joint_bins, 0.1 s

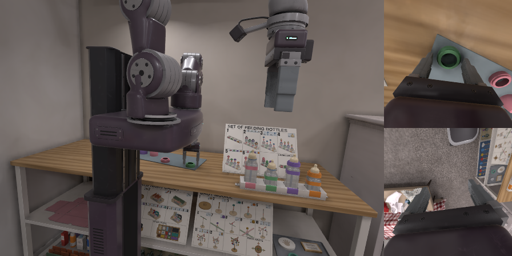R joints 12 -10 22 114 0 54 -12, 330 -246 441, 0 0 -100, 0 100 0, 94. L joints 94 53 46 78 2 3 -3, 39 514 32, 0 0 -100, -100 -5 0, 70. Torso joints 865. Base. Camera 239 -675 455, -17 97 -17, 98 18 5

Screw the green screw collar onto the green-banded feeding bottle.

128 128 128 128 128 128 128 255 128 130 128 126 128 128 128 189 128 128 128 128
